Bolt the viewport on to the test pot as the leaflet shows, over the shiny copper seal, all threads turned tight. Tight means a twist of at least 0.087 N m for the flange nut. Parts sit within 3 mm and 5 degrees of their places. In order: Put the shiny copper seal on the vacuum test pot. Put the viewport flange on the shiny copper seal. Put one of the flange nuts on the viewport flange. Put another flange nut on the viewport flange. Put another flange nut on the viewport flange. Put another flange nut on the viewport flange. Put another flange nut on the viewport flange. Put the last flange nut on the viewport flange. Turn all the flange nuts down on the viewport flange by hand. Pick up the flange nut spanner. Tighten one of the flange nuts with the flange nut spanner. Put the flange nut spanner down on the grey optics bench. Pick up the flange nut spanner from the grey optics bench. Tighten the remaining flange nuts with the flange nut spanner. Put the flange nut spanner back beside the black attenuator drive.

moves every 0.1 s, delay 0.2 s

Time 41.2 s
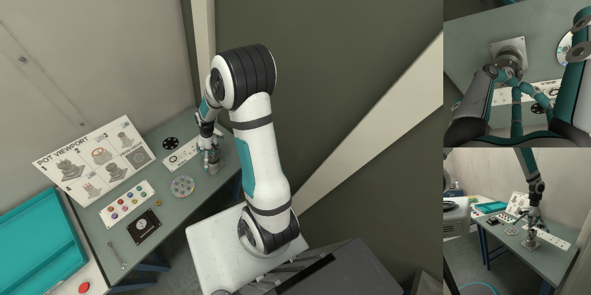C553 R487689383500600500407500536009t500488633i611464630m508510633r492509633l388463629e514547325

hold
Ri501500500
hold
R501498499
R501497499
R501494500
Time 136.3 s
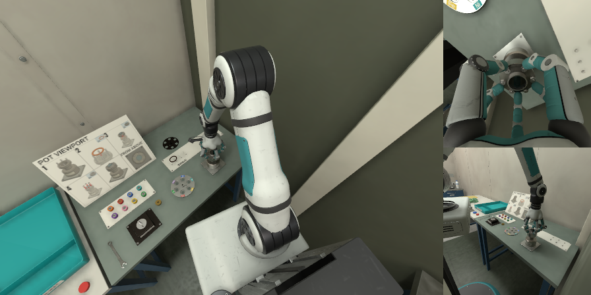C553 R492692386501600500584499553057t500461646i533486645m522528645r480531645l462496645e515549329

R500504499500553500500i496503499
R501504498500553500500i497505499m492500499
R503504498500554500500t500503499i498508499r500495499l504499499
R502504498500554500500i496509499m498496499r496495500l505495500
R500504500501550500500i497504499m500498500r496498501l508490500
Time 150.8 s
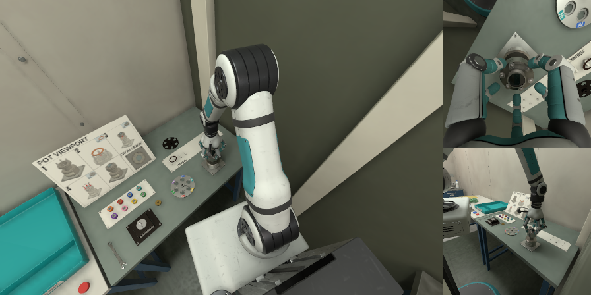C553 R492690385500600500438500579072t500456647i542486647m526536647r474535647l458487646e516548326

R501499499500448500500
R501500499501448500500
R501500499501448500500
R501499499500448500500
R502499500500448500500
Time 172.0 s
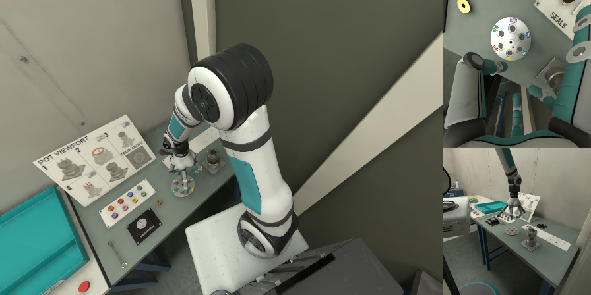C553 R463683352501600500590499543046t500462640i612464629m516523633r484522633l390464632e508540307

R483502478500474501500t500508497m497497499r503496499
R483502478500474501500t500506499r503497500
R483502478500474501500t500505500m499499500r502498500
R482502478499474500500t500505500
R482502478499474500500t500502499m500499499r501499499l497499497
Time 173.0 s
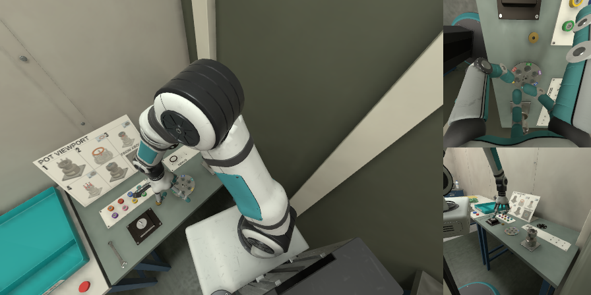C553 R442686328500600501510499599023t500479632i612464629m511515633r489515632l390464632e497542300

R483502478500474501500t500502499i498501502m499498499r501499499l498500498
R482502479500474500500t500502500i501500500m500500501r500501500l496499496
R482502479499474500500m501500500r500501500
R482502478499474501500t500500501r499501501l496499496
R483501478500474501500l496499496
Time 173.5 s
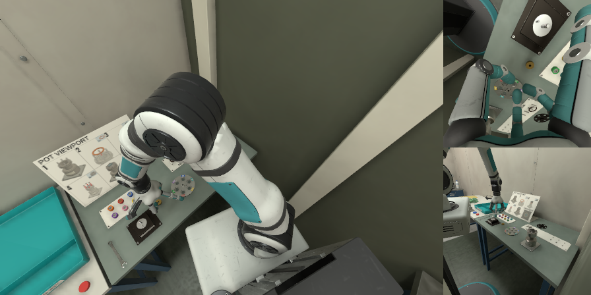C553 R431688317501600501461499592021t500481632i613463629m510515632r489515632l391465632e491544296

R483501478500473500500
R482502479500473500500
R483502479499474500500
R483502478499474501500
R482502478500474501500
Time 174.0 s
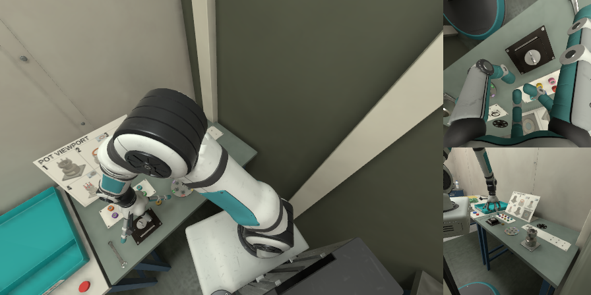C553 R421689305500600501421500561022t500481633i612464630m511515632r489516633l390465632e485547291

R482502478500474500500
R482501479500473500500
R483501479499473501500
R483502478499474501500
R483502478500474500500
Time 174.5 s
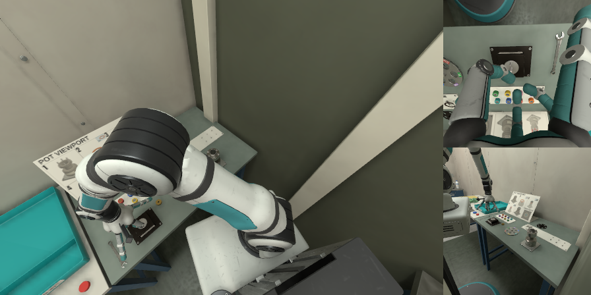C553 R410690293500600501401500515022t500481633i612464630m511515632r489516633l390465632e479551286

R482502479500474500500
R484501481500477500500
R492500489500487501500
R499499497
hold
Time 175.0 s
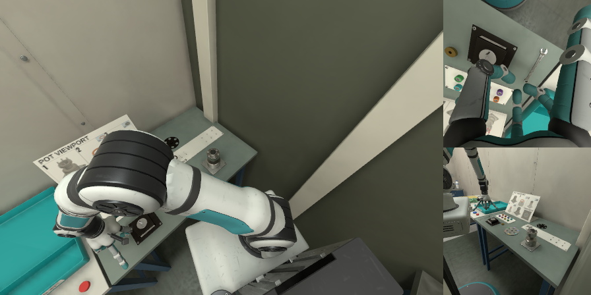C553 R401692283500600500405500469022t500481633i612464630m511515632r489516633l390465632e474556281

hold
hold
R493500491500489500500
R485502482500478500500
R482503478500474500500
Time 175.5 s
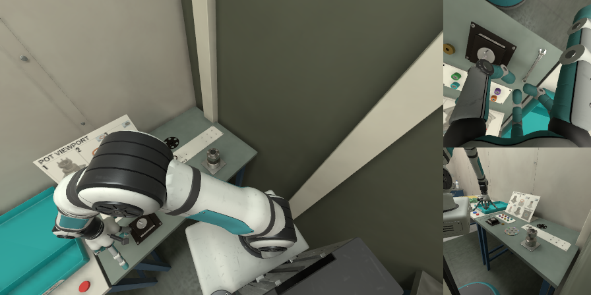C553 R400692282499600500406499466022t500481633i612464630m511515632r489516633l390465632e473556281

R483503479500475500500
R487508484500480500500
R492514489500486500500
R496521494500493500500
R499525498
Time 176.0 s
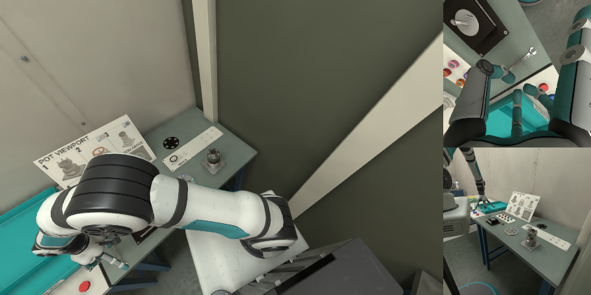C553 R392696272500600500428500430022t500481633i612464630m511515632r489516633l390465632e468563276

R501527500499499501500
R502528500
R502527500
R501525500
R501518500
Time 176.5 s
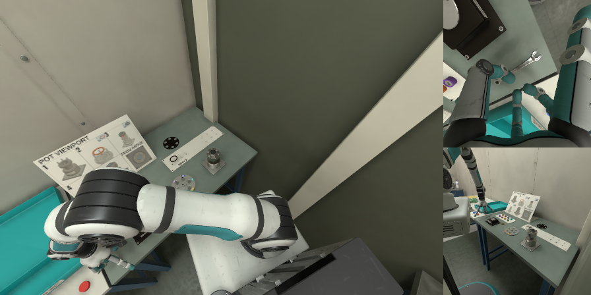C553 R391712271500600500432500427022t500481633i611464630m511515632r489516633l390465632e460573275

R501512500
R501505500
hold
hold
R502502499499500501500
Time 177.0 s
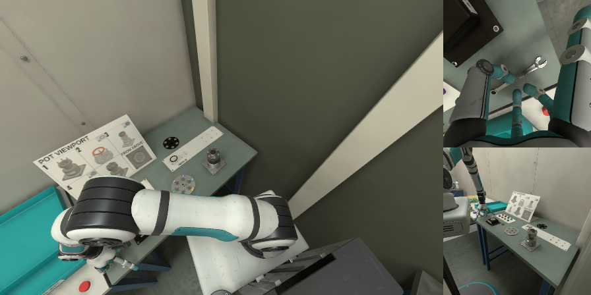C553 R391718271500600500432499427022t500481633i611464630m511515632r489516633l390465632e458577275

R503505498498500503500
R503510498497499503500
R503512497497499503500
R502510498
R501505500
R501501500
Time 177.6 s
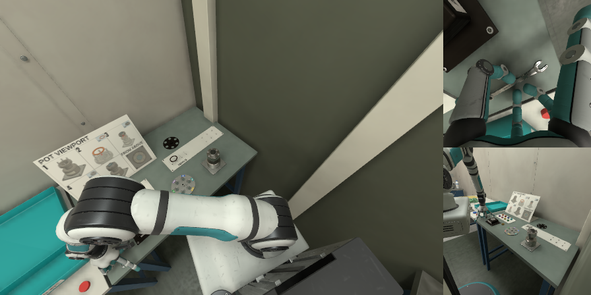C553 R391722270496600496433494426022t500481633i611464630m511515632r489516633l390465632e457579276

Rl495498495
hold
Rt500499501l496498496
Rt500501501m499499501r501498500l499499499
Rt500504501m497497501r503496500
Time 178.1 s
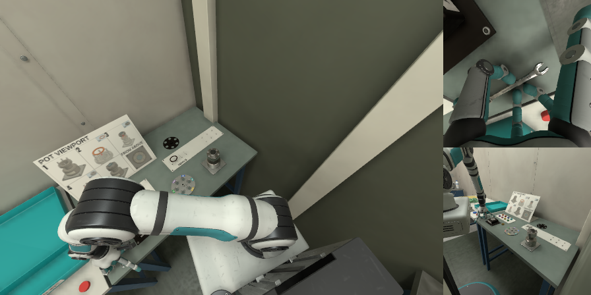C553 R391724270495600496433494426021t500482632i611464630m511515632r489516633l387463629e456579276

Rm497496500
Rt500504500m496496499r503496499
R501500500t500501500m499499499r501499499
Rt500502499i500500499m499498498r502498498l502501502
Rt500503498i497501503m498497498r503497498l505502504
Rt500504498i494502505r502497498l507503506
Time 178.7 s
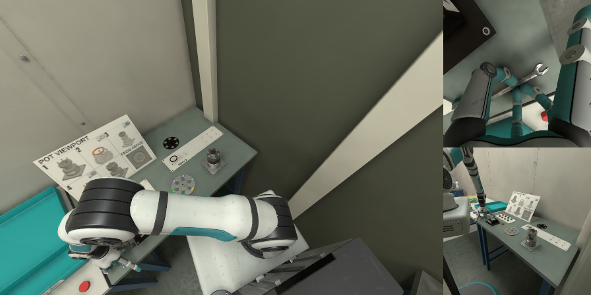C553 R391724270496600496433494426011t500487632i611464630m508511632r492511632l387463629e456580276

Rt500502499r501498499l506502505
Rl506502505
Ri497501502l506502505
Ri496501503l506502505
R502500500499500500500
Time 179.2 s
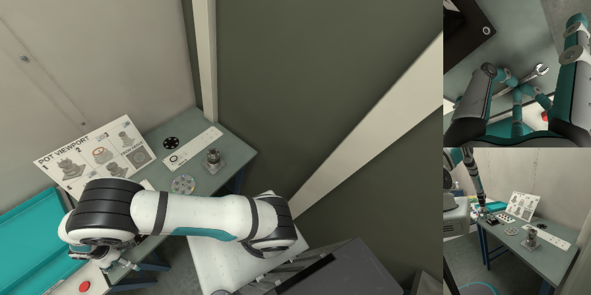C553 R391724270495600496433494426009t500488631i605466636m507511632r493510632l391465632e456579276

Ri497501502r501497498l506502505
hold
R501500499
Rl505501504
Ri501500499l504501503
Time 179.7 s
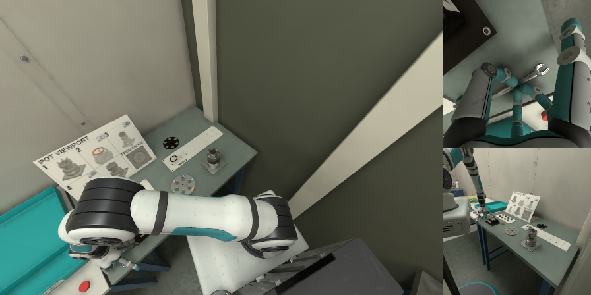C553 R391724270495600496433493426009t500488631i600467639m507510632r493510632l391465633e456579276

Ri502500499l503501502
Ri502500498
Rl504502503
Rl506502505
hold
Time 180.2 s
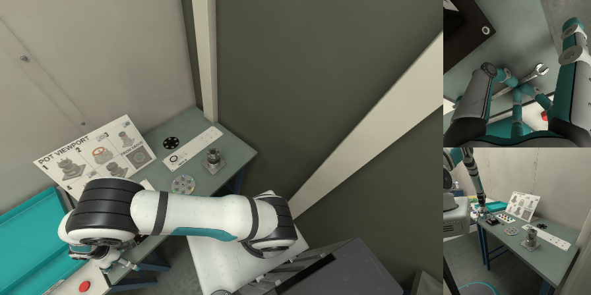C553 R391724270495600496433493426009t500488631i601467638m507510632r493510632l391464632e456579276

hold
R502498500i501499500l505502504
R502496500
R501493500500500499500
R501490500
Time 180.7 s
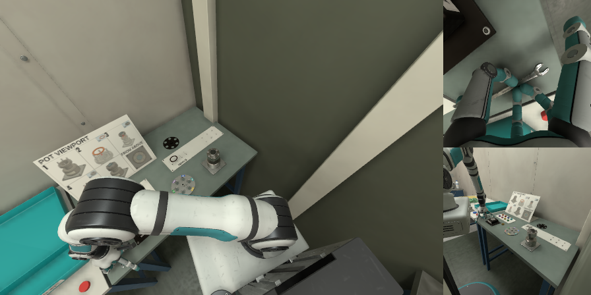C553 R391723270495600496433493426009t500488631i603467637m507510632r493510632l393465634e457579276

R500488499502500498500
R500488500503500497500
R500491499503500497500
R501494500502500498500
R501496500
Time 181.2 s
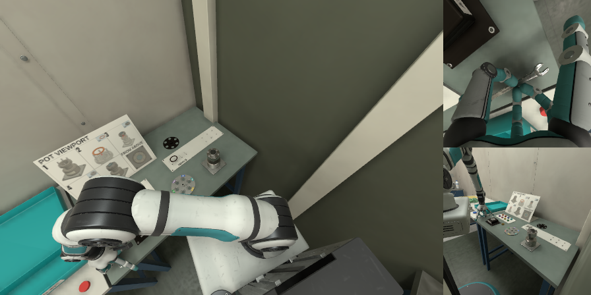C553 R391718270499600499432498426009t500488632i603466637m507510632r493510632l396466637e458577275

hold
hold
hold
Rt500502499i503499498m499497498r502498498l498499498
hold
Ri503499498
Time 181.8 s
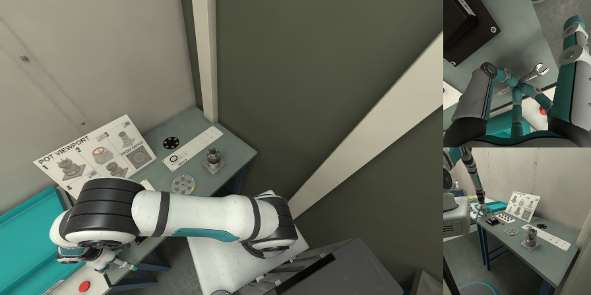C553 R391717270500600500432500426009t500488632i604466637m507510632r493510632l396466636e458577274

Ri503499498l498499498
Rl497499497
Ri503499498
Rl496499497
hold
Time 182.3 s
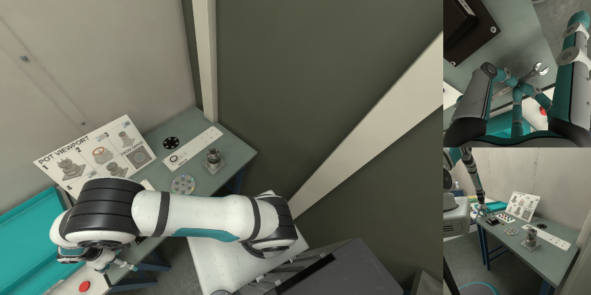C553 R391717270500600500432500426009t500488632i607465634m507510632r493510632l392465633e458577274

hold
R501490500
R502479501
R505469505500499500500
R510465512500498500500
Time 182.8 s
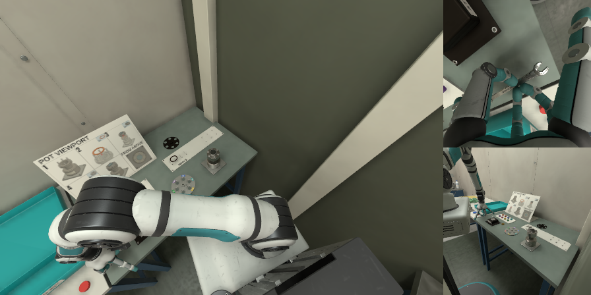C553 R392715270500600500432500426009t500488632i610464632m507510632r493510632l389464631e459576274

R517472525500495500500
R525481536500493500500
R529487542500493500500
R530489543500493500500
R530490543500492500500
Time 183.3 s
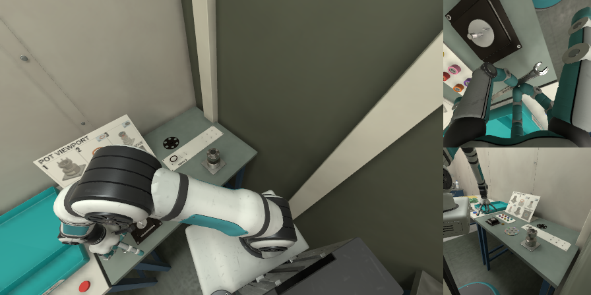C553 R400701282499600500439499421009t500488632i610464632m507510632r493510632l389464631e467563280

R530490544500492500500
R530490544500492500500
R530490544500492500500
R530489543500492500500
R531489543500492500500
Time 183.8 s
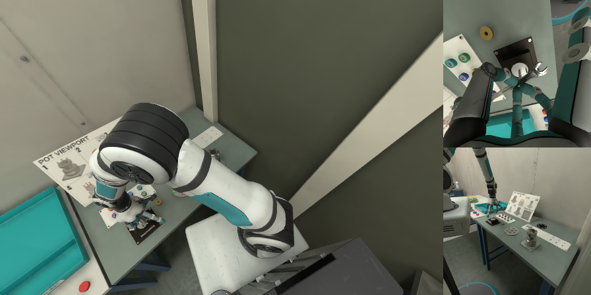C553 R418695309499600499453498412009t500488632i610464632m507510632r493510632l389464631e480552294

R531490543500492500500
R530490544500492500500
R530489543500492500500
R530489543500493500500
R530490543501493500500
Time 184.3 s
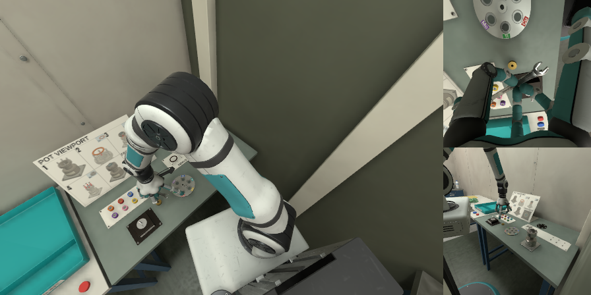C553 R432691330498600497465497406008t500488632i610464632m508510632r493510632l389464631e488548302

R531490543501492499500
R531490543500492499500
R530489544500492500500
R530489544500492500500
R530489543500492500500
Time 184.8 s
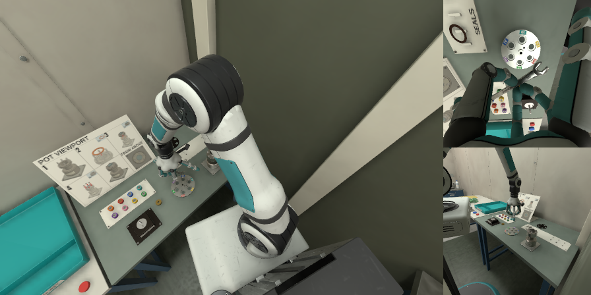C553 R448686354499600497480496402008t500488632i610464632m508510632r493510632l389464631e498546311

R530490543500492500500
R530491543500492500500
R528496539500493500500
R524504532501494500500
R515519521
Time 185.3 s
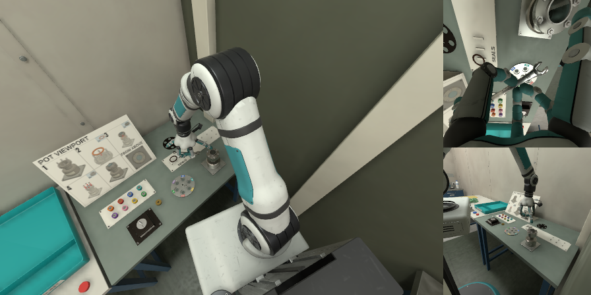C553 R464681378499600495495495400008t500488632i610464632m508510632r493510632l389464631e506546319

R508531510500499499500
R503528503
R501519500501500500500
R501508499
hold
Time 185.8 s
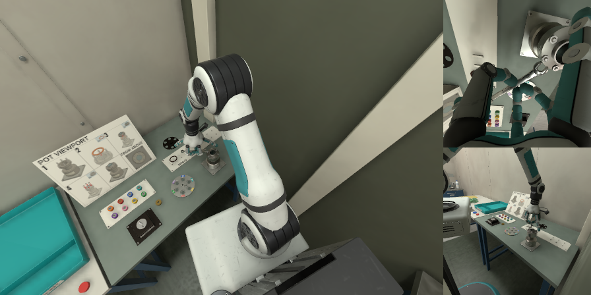C553 R470692386500600495499495400008t500488632i610464632m508510632r493510632l389464631e505553329

hold
hold
R501500499502500500500
R502501498503500500500
R502501498504500500500
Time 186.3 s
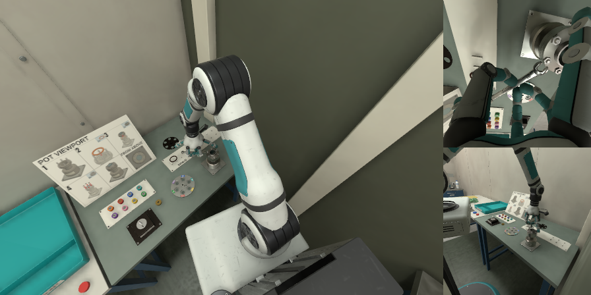C553 R470694386499600496499496400008t500488632i610464632m508510632r493510632l389464631e504554330

R502501499504501500500
R504501500
R505500501
R506499502
R507499502500501500500
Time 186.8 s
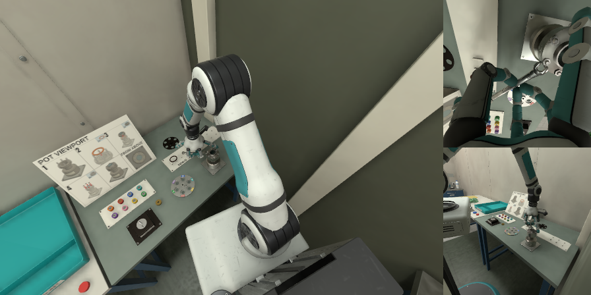C553 R471695386500600502499502400008t500488632i610464632m507510632r493510632l389464631e505553329

R506499504500508500500
R504499507500515500500
R503499509500520500500
R503499510500523500500i502499498l498499497
R504499511501524500500
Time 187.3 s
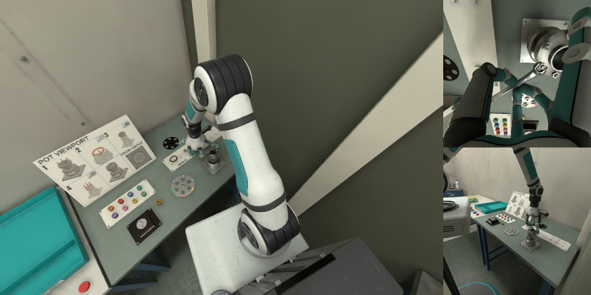C553 R473695388500600501483501401008t500488632i610464632m507510632r493510632l389464631e505554330

R505499511501523500500i502499498l499500498
R506499509500521500500i502500497
R506499508500517500500i502500497l499500499
R505499505500510500500i502500498
hold
